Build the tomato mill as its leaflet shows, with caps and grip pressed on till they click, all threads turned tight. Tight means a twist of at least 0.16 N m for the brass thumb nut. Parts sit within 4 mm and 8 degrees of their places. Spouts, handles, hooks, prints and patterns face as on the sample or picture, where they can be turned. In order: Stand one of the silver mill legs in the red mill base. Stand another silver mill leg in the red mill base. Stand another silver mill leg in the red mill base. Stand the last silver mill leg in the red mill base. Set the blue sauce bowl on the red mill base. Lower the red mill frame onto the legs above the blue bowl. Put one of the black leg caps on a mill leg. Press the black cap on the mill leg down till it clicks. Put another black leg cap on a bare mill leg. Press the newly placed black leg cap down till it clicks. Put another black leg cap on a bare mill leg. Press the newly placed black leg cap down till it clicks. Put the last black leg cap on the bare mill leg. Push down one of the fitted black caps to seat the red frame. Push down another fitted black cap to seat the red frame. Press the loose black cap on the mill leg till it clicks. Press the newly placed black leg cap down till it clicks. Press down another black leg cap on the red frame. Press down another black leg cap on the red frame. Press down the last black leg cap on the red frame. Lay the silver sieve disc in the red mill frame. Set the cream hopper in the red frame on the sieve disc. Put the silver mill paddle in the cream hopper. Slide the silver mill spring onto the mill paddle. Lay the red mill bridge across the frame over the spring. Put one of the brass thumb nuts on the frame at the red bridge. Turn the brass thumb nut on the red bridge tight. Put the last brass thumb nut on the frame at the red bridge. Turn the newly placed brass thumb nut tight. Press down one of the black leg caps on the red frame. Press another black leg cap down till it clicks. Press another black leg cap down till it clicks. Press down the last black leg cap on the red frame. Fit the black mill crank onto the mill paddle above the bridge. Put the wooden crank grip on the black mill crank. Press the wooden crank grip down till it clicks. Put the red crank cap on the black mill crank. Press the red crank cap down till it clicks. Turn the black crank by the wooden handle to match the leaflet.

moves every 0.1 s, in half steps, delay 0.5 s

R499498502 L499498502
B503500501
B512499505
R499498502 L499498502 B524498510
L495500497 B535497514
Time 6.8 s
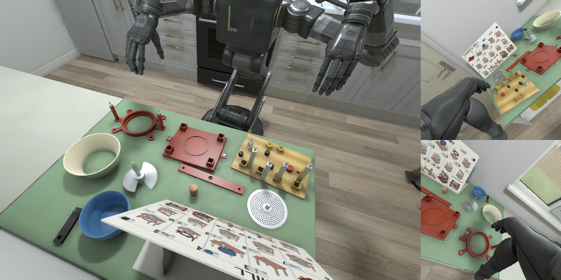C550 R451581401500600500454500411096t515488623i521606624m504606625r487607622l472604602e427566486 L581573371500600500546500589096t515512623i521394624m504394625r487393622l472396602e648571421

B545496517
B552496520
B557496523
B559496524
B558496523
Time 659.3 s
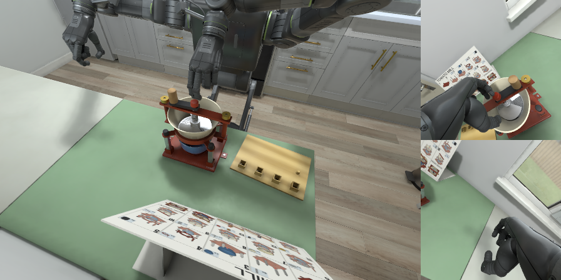C550 R402583402500600500467500406020t517523606i517572608m506544574r490540566l478539559e386562495 L494580365500600500533500595045t515484625i523423625m506423625r490460566l478461559e579519372

L505520503
L506526501
L506528501i500500501
L506528501
Li501500502
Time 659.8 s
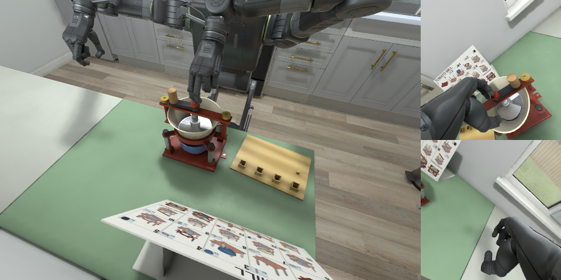C550 R402583402500600500467500406020t517523606i517572608m506544574r490540566l478539559e386562495 L494583365500600499533501594045t515484625i523424625m506423625r490460566l478461559e580520371

hold
L506526501508500495500
hold
L503524502
L503514502
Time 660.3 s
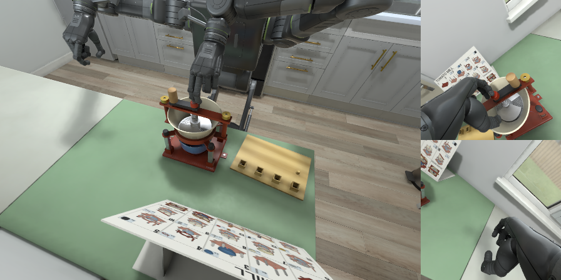C550 R402583403500600500467500406020t517523606i517572608m506544574r490540566l478539559e386562495 L494584365498600497533504594045t515484625i523423624m506423625r490460566l478461559e580521371

L502504501
L502492501
L502480501
L502470501
L502472501
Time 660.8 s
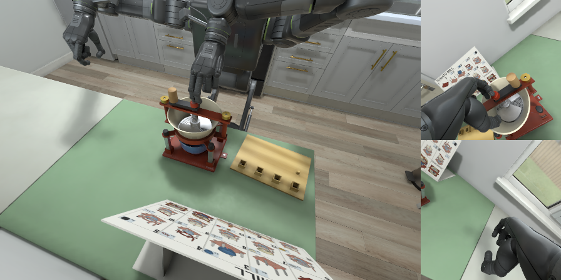C550 R402583403500600500467500405020t517523606i517572608m506544574r490540566l478539559e386562495 L494584365497600496533505594045t515484625i524424625m506423625r490460566l478461559e580521371

L502484501i499500499
hold
hold
hold
L491494499t500497500i500503500m500503500e488490504
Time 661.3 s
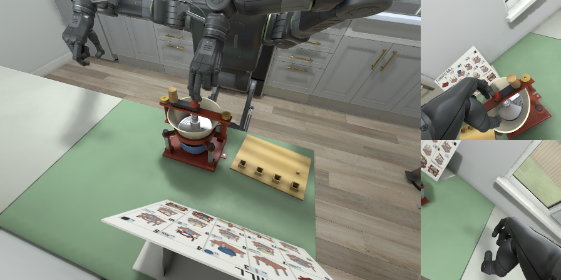C550 R402583402500600500467500406020t517523606i517572608m506544574r490540566l478539559e386562495 L494581365499600500533501594045t515484625i524423626m506423625r490460566l478461559e580520372

L477488500t500494499i500502500m500503499
L451480501t501481497i499509499m500509498r500500498l501499499
L430476500t500499500i500501500m500501500r500500501l501500500
L418474497500498500500t501488498i500507499m500507499r500500499l501500499
L420478496t499508501i501498500m500498501r500500501l500500501
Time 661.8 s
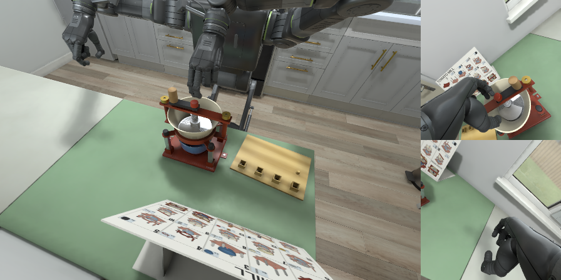C550 R402583402500600500467500406020t517523606i517572608m506544574r490540566l478539559e386562495 L494579365500600500533500594045t515484625i523423625m506423625r490460566l478461559e580519372

L444494499
L471510501l500500501e465502504
L493514500
hold
hold
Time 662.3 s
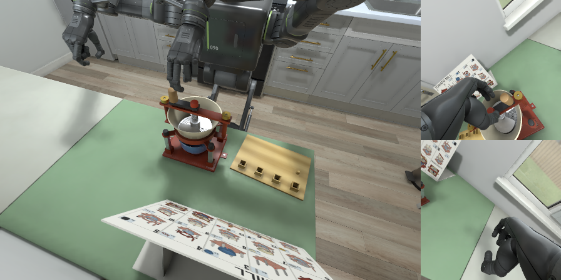C550 R402583402500600500467500406020t517523606i517572608m506544574r490540566l478539559e387562495 L479574365500600500533500595027t516472623i523430625m506430624r490460565l479461559e568517373

hold
L503510502
L503522502
L503530502500502500500
L503530502
L503518502
